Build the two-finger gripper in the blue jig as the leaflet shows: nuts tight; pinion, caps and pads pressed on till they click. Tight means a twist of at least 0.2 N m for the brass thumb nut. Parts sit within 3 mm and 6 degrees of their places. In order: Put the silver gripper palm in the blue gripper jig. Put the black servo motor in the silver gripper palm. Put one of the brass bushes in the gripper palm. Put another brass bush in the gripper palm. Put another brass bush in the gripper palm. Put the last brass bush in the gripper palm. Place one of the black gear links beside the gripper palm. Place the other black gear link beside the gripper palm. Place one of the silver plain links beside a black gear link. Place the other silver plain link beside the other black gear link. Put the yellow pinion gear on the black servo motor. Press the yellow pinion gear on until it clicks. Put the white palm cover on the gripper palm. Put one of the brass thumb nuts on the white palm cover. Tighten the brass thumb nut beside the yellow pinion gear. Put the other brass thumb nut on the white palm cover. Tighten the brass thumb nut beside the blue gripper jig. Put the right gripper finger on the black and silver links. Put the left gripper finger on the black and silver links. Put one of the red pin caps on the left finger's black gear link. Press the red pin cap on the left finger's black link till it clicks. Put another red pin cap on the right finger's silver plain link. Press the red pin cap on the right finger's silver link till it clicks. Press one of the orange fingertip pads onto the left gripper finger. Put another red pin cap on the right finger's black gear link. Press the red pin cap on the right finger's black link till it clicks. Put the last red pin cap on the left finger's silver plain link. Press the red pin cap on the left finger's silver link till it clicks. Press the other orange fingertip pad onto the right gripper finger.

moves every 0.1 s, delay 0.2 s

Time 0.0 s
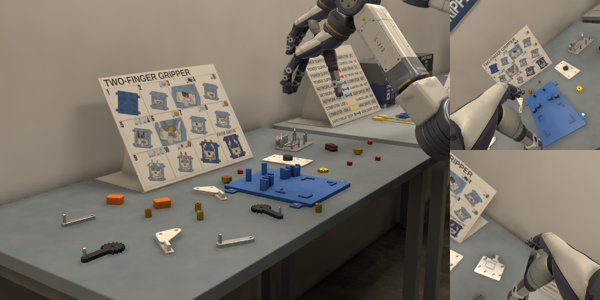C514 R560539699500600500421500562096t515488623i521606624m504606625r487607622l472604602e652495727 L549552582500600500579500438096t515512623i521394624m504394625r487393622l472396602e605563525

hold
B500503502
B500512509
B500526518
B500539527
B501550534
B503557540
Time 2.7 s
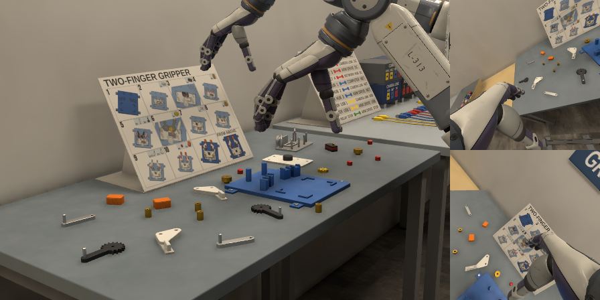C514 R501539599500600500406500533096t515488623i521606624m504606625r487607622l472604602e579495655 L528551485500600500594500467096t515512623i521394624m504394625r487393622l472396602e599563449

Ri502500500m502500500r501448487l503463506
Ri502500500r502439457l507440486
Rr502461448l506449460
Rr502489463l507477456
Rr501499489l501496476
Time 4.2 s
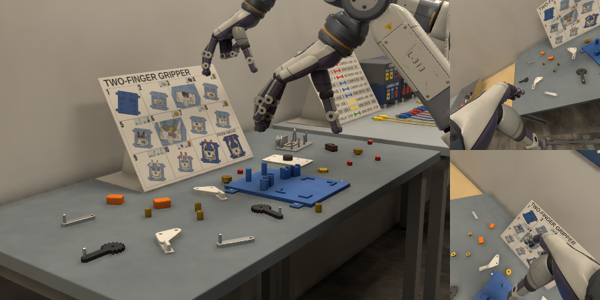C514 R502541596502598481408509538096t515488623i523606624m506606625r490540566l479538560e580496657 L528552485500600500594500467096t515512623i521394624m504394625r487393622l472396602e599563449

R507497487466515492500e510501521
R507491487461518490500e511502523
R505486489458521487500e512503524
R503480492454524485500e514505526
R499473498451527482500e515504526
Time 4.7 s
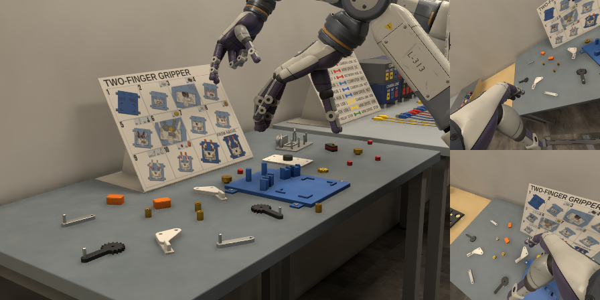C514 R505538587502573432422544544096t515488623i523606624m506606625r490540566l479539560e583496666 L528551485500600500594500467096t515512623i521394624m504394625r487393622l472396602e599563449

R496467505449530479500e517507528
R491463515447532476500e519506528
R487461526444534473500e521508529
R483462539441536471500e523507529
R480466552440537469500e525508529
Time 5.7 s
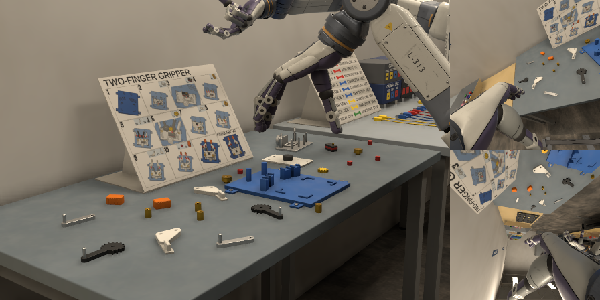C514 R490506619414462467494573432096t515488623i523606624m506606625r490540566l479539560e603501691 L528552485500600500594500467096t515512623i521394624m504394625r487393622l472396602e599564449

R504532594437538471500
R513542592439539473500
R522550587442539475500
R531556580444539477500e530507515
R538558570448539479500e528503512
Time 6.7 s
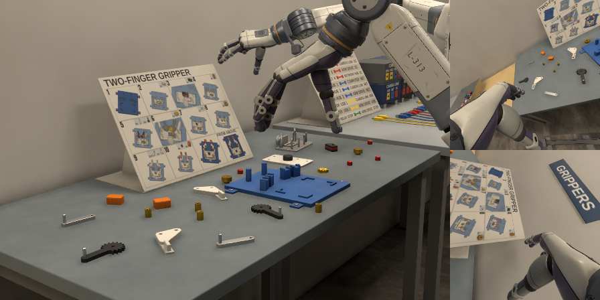C514 R512551698460581543408465481096t515488623i523606624m506606625r490540566l479539560e631508708 L528551485500600500594500467096t515512623i521394624m504394625r487393622l472396602e599563449

R542535515474528488500e516504504
R537530510478524489500e514503503
R532524507482520490500e511501502
R526518504487516492500
R519512502491512494500
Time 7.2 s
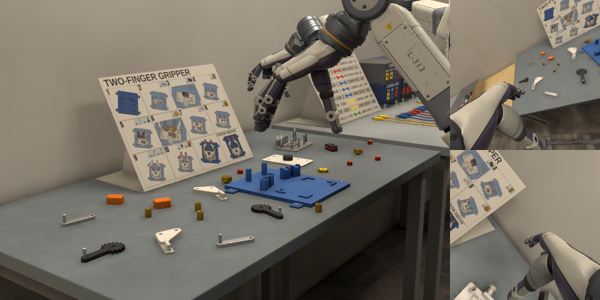C514 R533569705490598514407486534096t515488623i523606624m506606625r490540566l479539560e640511711 L528551485500600500594500467096t515512623i521394624m504394625r487393622l472396602e599563449

R512508501494508497500
hold
hold
R500500500
hold
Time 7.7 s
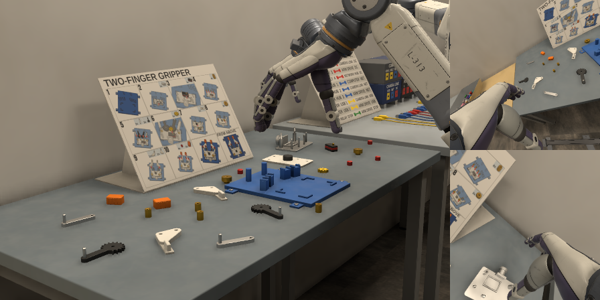C514 R542575706499600500415500552096t515488623i523606624m506606625r490540566l479539560e643512711 L528551485500600500594500467096t515512623i521394624m504394625r487393622l472396602e599563449

hold
R500500500500500499500t500508501i500489501m500492500
Rt500512501i500485501m500488500
R500503501t500514501i500487500m500488500
R500507500t500512500i501489500m500488500
R500516500t500512500i501488500m500488500
R500524500t500511500i500495500m500488500
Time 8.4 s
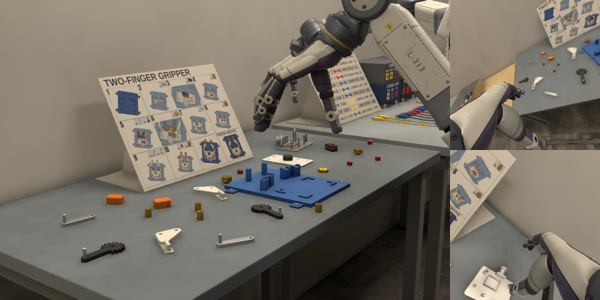C514 R542575706500600500415500552078t515500624i523591625m506595625r490540566l479539560e643512711 L528552485500600500594500467096t515512623i521394624m504394625r487393622l472396602e599563449

R500531501t500505500i500496500m500495500
R500533500t500503500i500498500m500496500e494508500
R500532500t500502500i500497500r500500499e492506499
R500528500t501513498i499493499m500493498r500500498l500500498
R500521500t500504500i500497500m500497500r500500499l501500500
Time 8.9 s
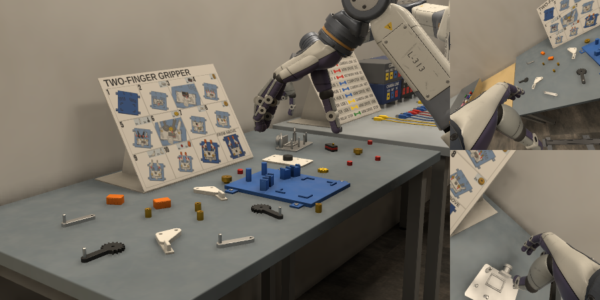C514 R542585706500600500415500552053t515513624i524581625m506581625r490540566l479539560e641515711 L528552485500600500594500467096t515512623i521394624m504394625r487393622l472396602e599563449

R500513499t500498500i500502500m501501500r500500501l500500501
R500506500l500500501
Rm500502500
Rt500498500
hold
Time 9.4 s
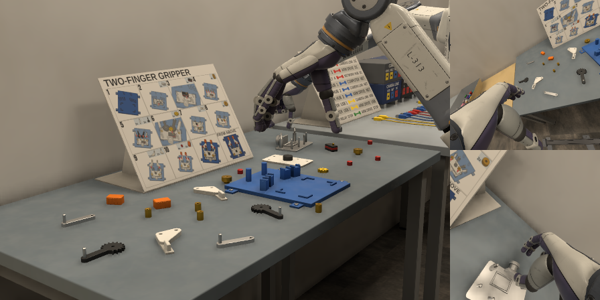C514 R542596706500600500415500552047t515516624i524578625m507578625r490540566l479539560e639518711 L528551485500600500594500467096t515512623i521394624m504394625r487393622l472396602e598564449

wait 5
R503510500
R505519500
R505524500
R502519500
R500514500
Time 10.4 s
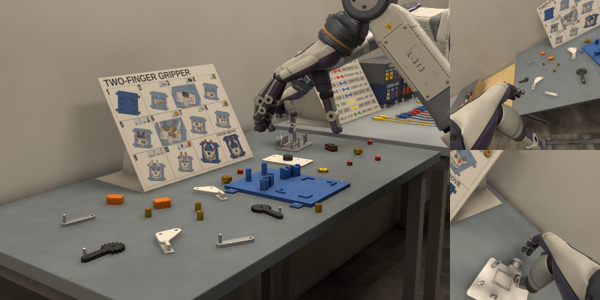C514 R543600706500600500415500552050t515515624i524579625m506579625r490540566l479539560e639519711 L528552485500600500594500467096t515512623i521394624m504394625r487393622l472396602e598564449

R499509500
R500506500
R500504500500501500500
R500503500
hold
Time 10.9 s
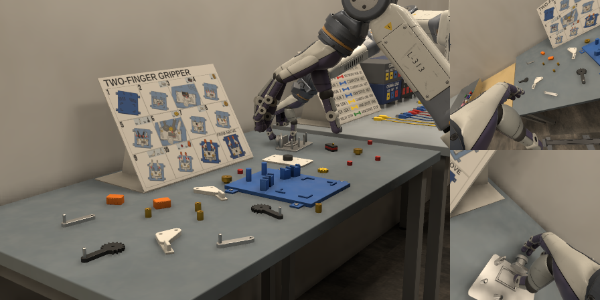C514 R543606706500600500415500552050t515515624i524579625m506579625r490540566l479539560e637522711 L528552485500600500594500467096t515512623i521394624m504394625r487393622l472396602e598564449

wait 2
Rt500505500i500495500m500496500
hold
Rt500505500i500495500m500496500
Rt500504500i500496500m500496500
Rt500503500i500496500m500496500
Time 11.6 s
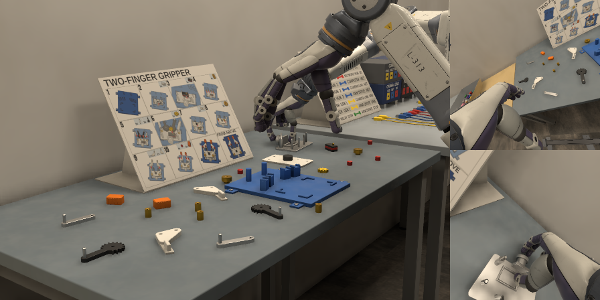C514 R543606706500600500415500553043t515518624i524575625m506576625r490540566l479539560e637522711 L528551485500600500594500467096t515512623i521394624m504394625r487393622l472396602e598564449

Rt500503500i500496500m500496500
Rt500504500i500496500m500496500
Ri500496500m500496500
Rt500504500i500496500m500496500
Rt500504500i500496500m500496500
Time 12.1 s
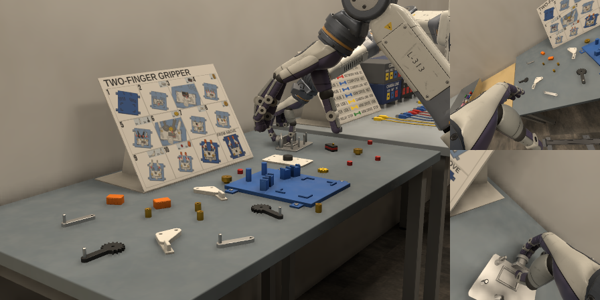C514 R543606706500600500415500553031t515523624i524569625m506570625r490540566l479539560e637522711 L528552485500600500594500467096t515512623i521394624m504394625r487393622l472396602e598564449

Rt500504500i500501500m500496500
Rt500504499i500498499m500499499
Rt501513497i499494498m500495498r500500497l500500498
Rt501521493i499490497m500491496l501500497
Rt502522493i499489497m500490496r500500497
Ri498489497m499489496r500500497l501501497
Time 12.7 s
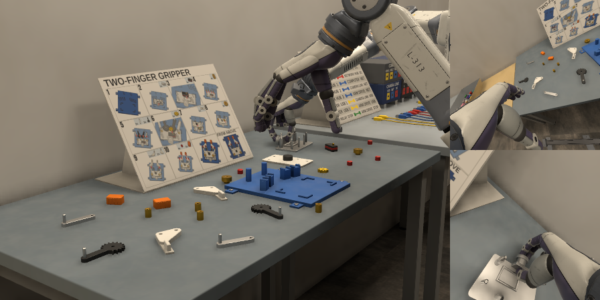C514 R543606706500600500415500553024t516527624i524566625m506566625r490540565l478539558e637522711 L528552485500600500594500467096t515512623i521394624m504394625r487393622l472396602e598564449

Rm499489496r500500497
Rr500500497l500500498
Ri499489497r500500497l500500498
hold
R500498500r500501498l500501498
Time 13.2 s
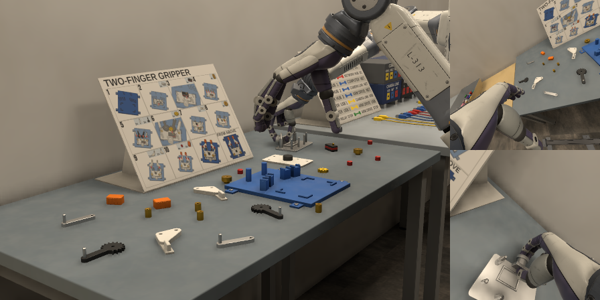C514 R543606706500600500415500553023t515528624i523565625m506565625r490540560l479540554e637522711 L528552485500600500594500467096t515512623i521394624m504394625r487393622l472396602e598564449

R500497500
R500493500
R500489499r499501499l500501499
R500478497500498500500e507488501
R501468492500495500500
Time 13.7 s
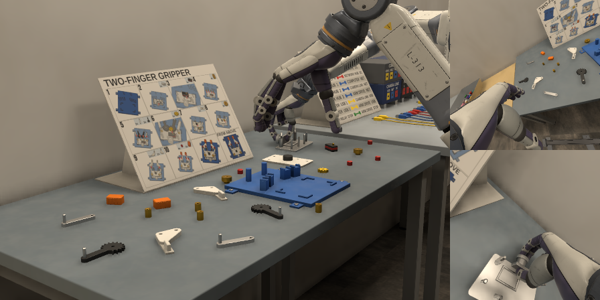C514 R543605706500600500415500553023t516527624i523565625m506565625r490541558l479541552e637522711 L528552485500600500594500467096t515512623i521394624m504394625r487393622l472396602e598564449

R502466482500487500500t501522493r500501499l500500499
R504474470500479499500
R504485458500471499500
R504493450499467500500
R505498446499464500500e497495499
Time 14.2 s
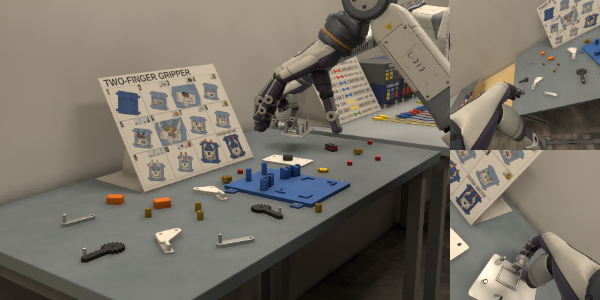C514 R544593700500600500408500539023t515527624i523565625m506565625r490542556l478542551e642517712 L528552485500600500594500467096t515512623i521394624m504394625r487393622l472396602e599563449

R506499446499463500500e492494498
R506500445500462500500e487492497
R505500445499462500500
R505500445499462499500
R505499444499462499500
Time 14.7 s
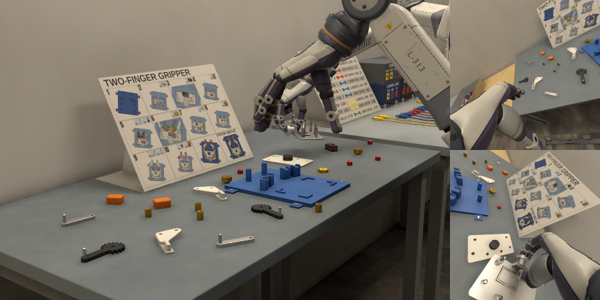C514 R547592672500600501403500475023t515527624i523565625m506565625r490542556l478542551e641515711 L528552485500600500594500467096t515512623i521394624m504394625r487393622l472396602e599563449

R505499445500463500500
R506500445499463500500
R506500445499462500500e465508489
R506500445499462499500
R505500445500462499500
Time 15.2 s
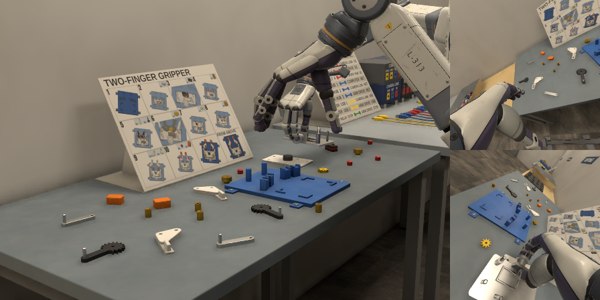C514 R549592649500600501432500427023t515527624i523565625m506565625r490542556l478542551e629516708 L528551485500600500594500467096t515512623i521394624m504394625r487393622l472396602e599563449

R505500445500463499500
R505499445500463500500e455511474
R505499445499463500500e453510469
R506499445500462500500e452509463
R506499445500462500500e453509458
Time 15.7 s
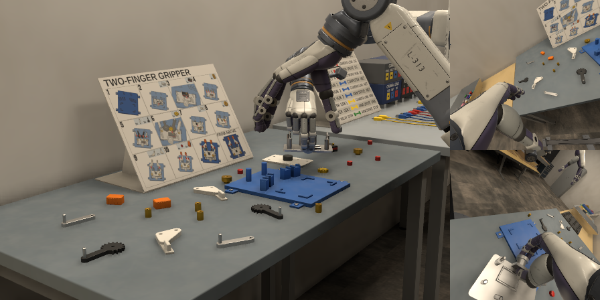C514 R552592620500600500494500400023t515527624i523565625m506565625r490542556l478542551e609521699 L528552485500600500594500467096t515512623i521394624m504394625r487393622l472396602e599563449

R506500446500463500500e453509451
R505500446500463500500e457507448
R505503448500465500500e460509443
R505506451500467500500e467510444
R504512461500474500500e476513452
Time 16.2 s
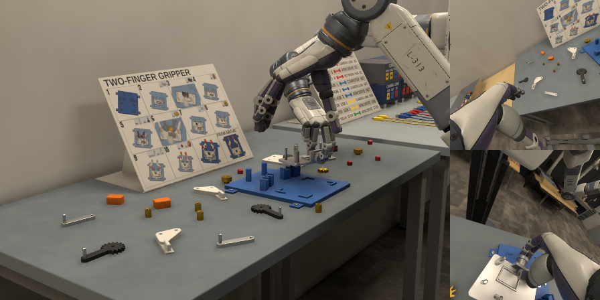C514 R554592596500600500549500413023t515527624i523565625m506565625r490542556l478542551e586525678 L528552485500600500594500467096t515512623i521394624m504394625r487393622l472396602e599563449

R503516473500481500500e484512463
R501516487500490501500
R501511495
R500505500
R501502500
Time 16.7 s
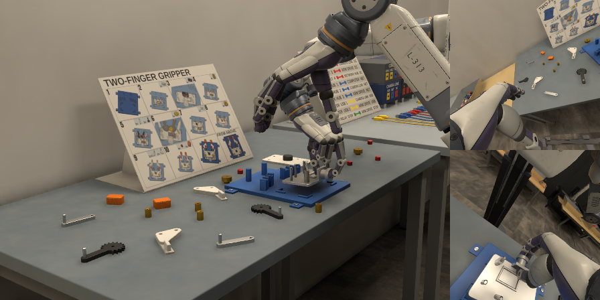C514 R556598579500600500579500439023t515527624i523565625m506565625r490542556l478542551e575531657 L528552485500600500594500467096t515512623i521394624m504394625r487393622l472396602e599564449

hold
hold
hold
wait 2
R498505499503501501500
R497511498505502501500
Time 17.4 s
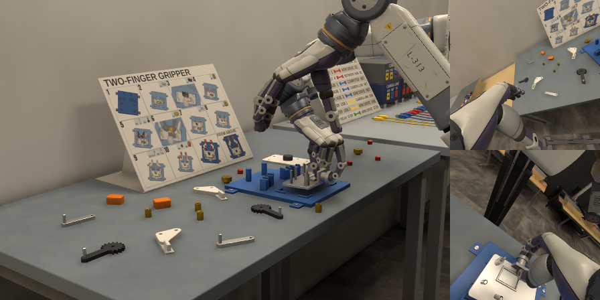C514 R556600579500600500579500439023t515527624i523565625m506565625r490542556l478542551e575532657 L528552485500600500594500467096t515512623i521394624m504394625r487393622l472396602e599564449

R498512498
R499509499
R499505501
R500505501
R500503500
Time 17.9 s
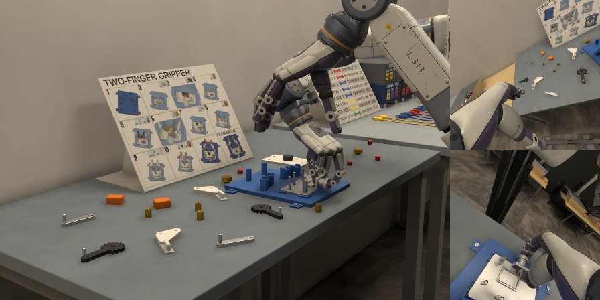C514 R555604578499600504578503437023t515527624i523565625m506565625r490542556l478542551e575533655 L528552485500600500594500467096t515512623i521394624m504394625r487393622l472396602e599564449

R500503499
R501504499
hold
R501504501
hold
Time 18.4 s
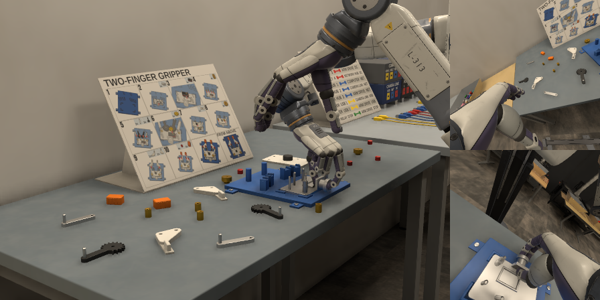C514 R555604578499600504578503437023t515527624i524565625m506565625r490542556l478542551e575533655 L528551485500600500594500467096t515512623i521394624m504394625r487393622l472396602e599564449

R500505501
hold
R500506501
hold
hold
R500507501
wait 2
R500504501
R500501501
hold
R500501500
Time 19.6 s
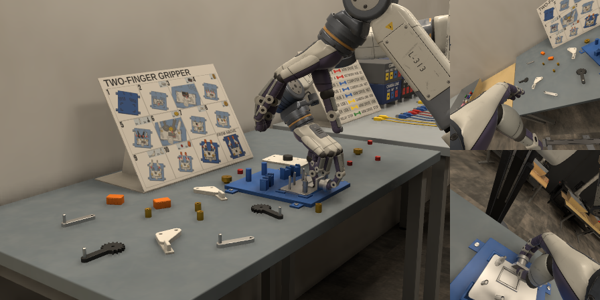C514 R555604578499600504578504437022t515528624i524565625m506565624r490542556l478542551e575534655 L529551485500600500594500467096t515512623i521394624m504394625r487393622l472396602e599564449

R501501500
Rt503523493m500491497r500501499
hold
Rt501512497i499495499m500495499
Rt499500500i500499500m499500500r500499501
Rt500498500i500502500m500502500
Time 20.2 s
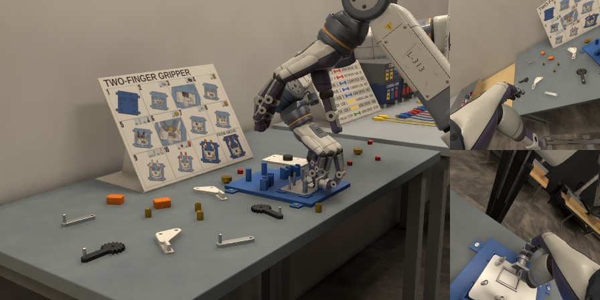C514 R555604578499600504578503437023t515527624i524565625m506565625r490543556l478542551e575534655 L528551485500600500594500467096t515512623i521394624m504394625r487393622l472396602e599563449

R500502501t500496500i500504500m500504500
Rt500493500i500509500m500509500r500499502l500499501
Rt501492500m500507500r500498503l501498505
Rt501495500r500499505l500499504
Rt500499500l501498504
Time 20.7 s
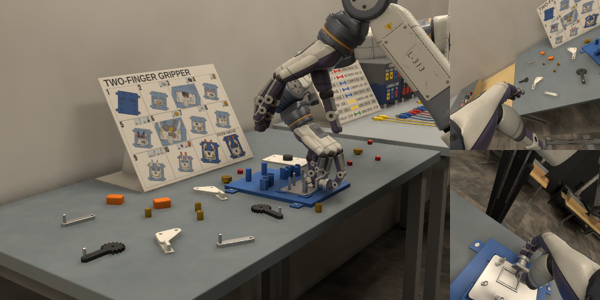C514 R555604579499600504578503438033t514522624i523570625m506570625r490541557l478541551e575534655 L528551485500600500594500467096t515512623i521394624m504394625r487393622l472396602e599563449

Rt500501500r500500503l501499504
Rr500500502l501500504
Rr500500502l500500502
R500499500r500500502l500500501
R500496500r500500502l500500501e499495499
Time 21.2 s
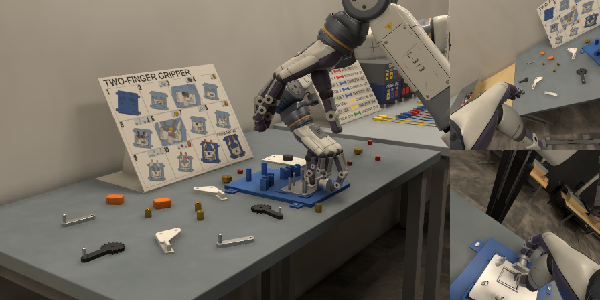C514 R555604579499600504578503438041t515518624i524575625m506574625r490540563l479539558e575534655 L528551485500600500594500467096t515512623i521394624m504394625r487393622l472396602e599563449

R500493500r500500502e499492500
R500485499
R500474500
R500463500
R500458500e500476504
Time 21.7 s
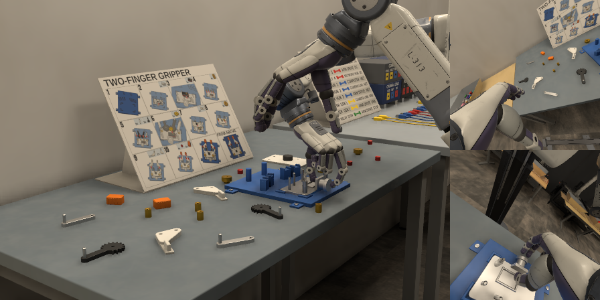C514 R555602578499600504578503438041t515518624i524575625m506574625r490540566l479539560e574531655 L528552485500600500594500467096t515512623i521394624m504394625r487393622l472396602e599564449

R500459499e500476503
R500464500e500479501
R500476500e501488502
R500488500e500494500
hold
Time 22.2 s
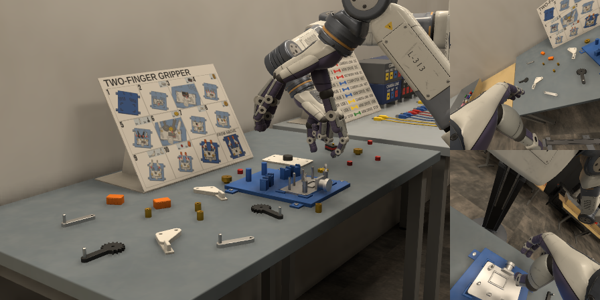C514 R555583578499600504578503438041t515518624i524575625m506574625r490540566l479539560e575521657 L528551485500600500594500467096t515512623i521394624m504394625r487393622l472396602e599563449

hold
hold
hold
B502505496
B505515488
B508527478
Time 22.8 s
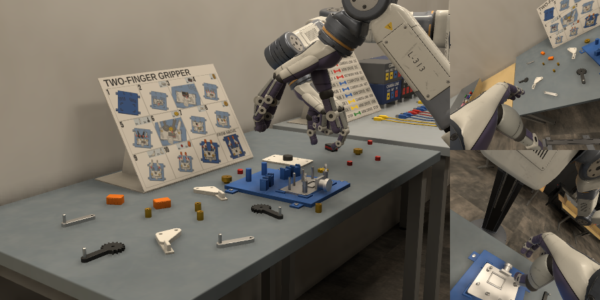C514 R555580578499600504578503438041t515518624i524575625m506574625r490540566l479539560e575520657 L528552485500600500594500467096t515512623i521394624m504394625r487393622l472396602e599563449

B512537470
B515546463
B515554457
B514562451
B514566448
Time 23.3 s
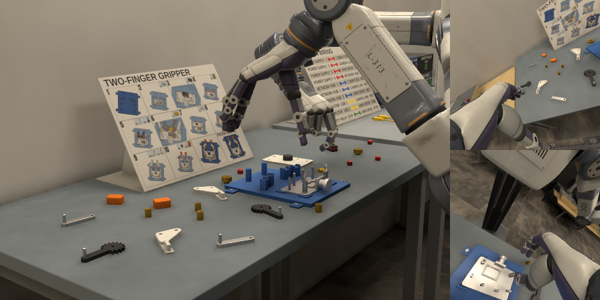C514 R547580574499600504573503431041t515518624i524575625m506574625r490540566l479539560e573520651 L513551483500600500591500459096t515512623i521394624m504394625r487393622l472396602e580563442

B512568447
B509569446
B506566449
B504562452
B502555457
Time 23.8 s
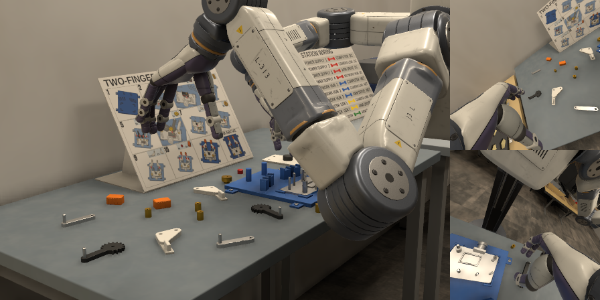C514 R530580564500600504559503419041t515518624i524575625m506574625r490540566l479539560e570520635 L480552481500600500582500443096t515512623i521394624m504394625r487393622l472396602e539563428

B499547463
B498537471
B498527479
B499515489
hold
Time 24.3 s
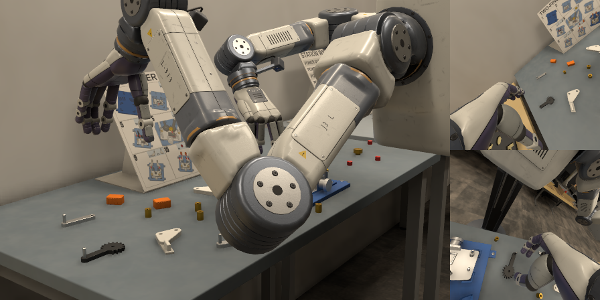C514 R520580556501600504546503411041t515518624i524575625m506574625r490540566l479539560e570520620 L457552481500600500573500431096t515512623i521394624m504394625r487393622l472396602e508563420

hold
hold
hold
hold
hold
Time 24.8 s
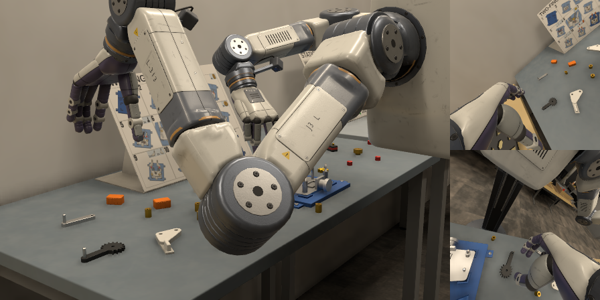C514 R519580555501600504545503411041t515518624i524575625m506574625r490540566l479539560e569520618 L455551481500600500571500430096t515512623i521394624m504394625r487393622l472396602e504563419

hold
hold
hold
Rt500498500i500504501m500497499
Rt500489501i498514502m499484489
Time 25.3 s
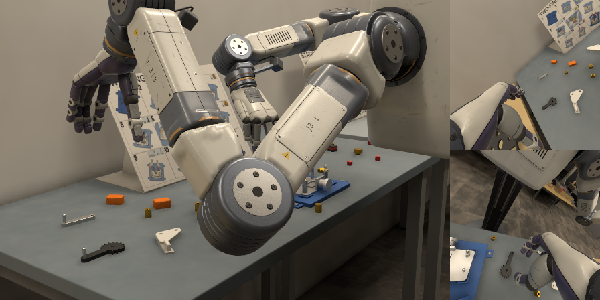C514 R519580555501600504545503411041t515518624i524575625m506574625r490540566l479539560e569520618 L455551481500600500571500430096t515512623i521394624m504394625r487393622l472396602e504563419

Rt500478501i495524501m499473472
Rt500474499i495524498m500477462
Rt500481497i494515496m501488468
Ri498506498m500496483
Ri498503499m501499491
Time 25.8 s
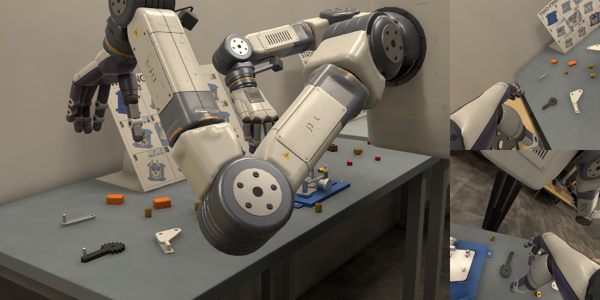C514 R518580555501600504545503411061t515497625i519599626m505547596r490540566l479539560e569520618 L455552481500600500571500430096t515512623i521394624m504394625r487393622l472396602e504563419

Ri499502499m501500494
Rt500504501i498495501
R501500502500501500500t500512501i499489501
R502500505500504500500t500515501i500484501
R506500514500510500500t500513500i500488500
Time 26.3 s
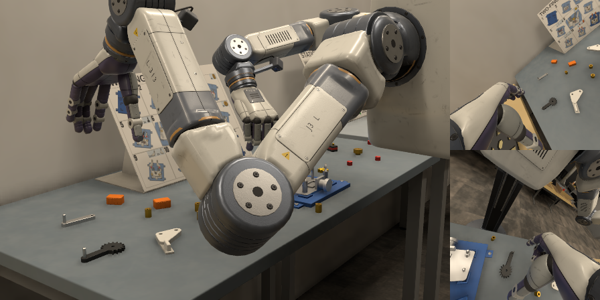C514 R518580555501600504545503411071t515488623i516605624m506544575r490540566l479539560e569520618 L455552481500600500571500430096t515512623i521394624m504394625r487393622l472396602e504563419

R511500524500516500500t500512500i500488500
R517500535499524500500t500506500i500495500e541495532
R520500542499529500500t500506500i500495500e551493535
R522500546499532501500t500503500e560493535
R522499547500532501500t500509499i500490499m500500498r500500498l500500498e561495530
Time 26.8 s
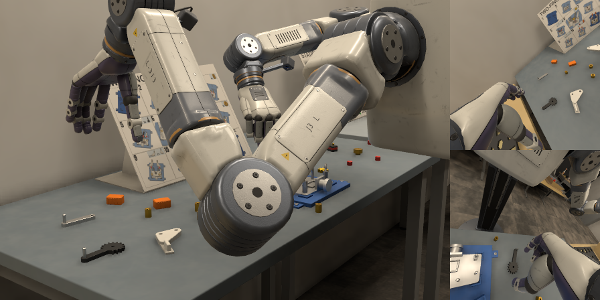C514 R521580561502600504530503405041t515508624i515584625m507544574r490540566l479539560e579519626 L455552481500600500571500430096t515512623i521394624m504394625r487393622l472396602e504563419

R522500548500533500500t500502500i500496500m500499500r499500500l501500500e563494525
R522500547500533500500i500502500m500500501r500500501e562494519
R522500547500533500500r500500501l500500501e561493514
R522500547500532500500e558495509
R522500547500532500500t500499500e557494505
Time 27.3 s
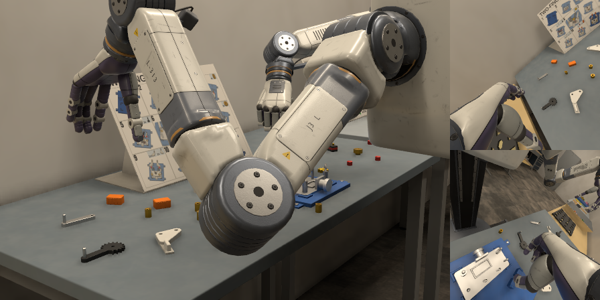C514 R533580586503600502472503404031t515514624i515577625m507543574r490540566l479539559e608516640 L455552481500600500571500430096t515512623i521394624m504394625r487393622l472396602e504563419

R522501547500532501500e555495501
R522500547500533501500
R522500547500532501500
R522499547500532500500
R522500547500532500500
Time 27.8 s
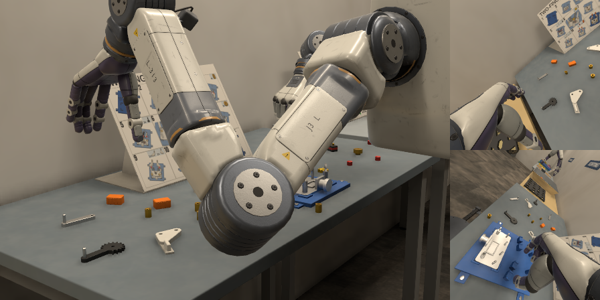C514 R543581608502600500426502433034t515513624i515580625m507544574r490540566l479539560e636514642 L455552481500600500571500430096t515512623i521394624m504394625r487393622l472396602e504563419

R521500546500533500500e537496490
R522500546501533500500
R522500547501533500500
R522500547501532500500
R522501547501533500500
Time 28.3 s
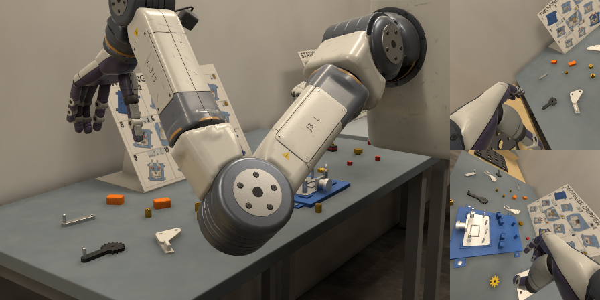C514 R554580631501600498402501481034t515513624i515580625m507544574r490540566l479539560e656513638 L455552481500600500571500430096t515512623i521394624m504394625r487393622l472396602e504563419

R522501547501533500500
R522505547501533500500
R521510547501532500500
R522519547501532500500e502504499
R521526547500533500500e499501501
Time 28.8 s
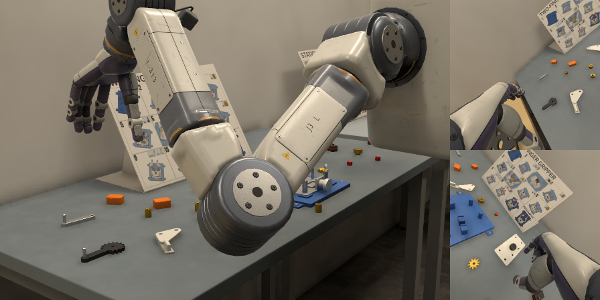C514 R564581651500600499405501530034t515513624i515580625m507544574r490540566l479539560e667516634 L455551481500600500571500430096t515512623i521394624m504394625r487393622l472396602e504563419

R521531546500533500500
R521533545501532499500
R519530540501528499500
R515524533501523499500
R509515522501516500500
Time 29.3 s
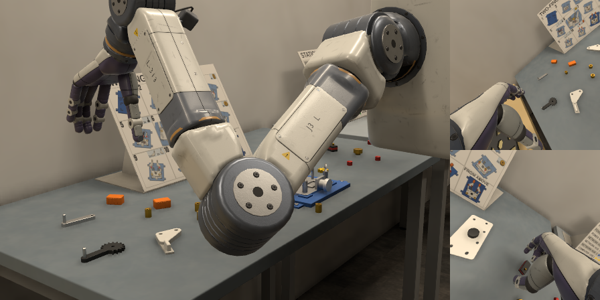C514 R575593676499600499438501578034t515513624i515580625m507544574r490540566l479539560e666518634 L455552481500600500571500430096t515512623i521394624m504394625r487393622l472396602e504563419

R505507512501509500500
R502502504
hold
hold
hold
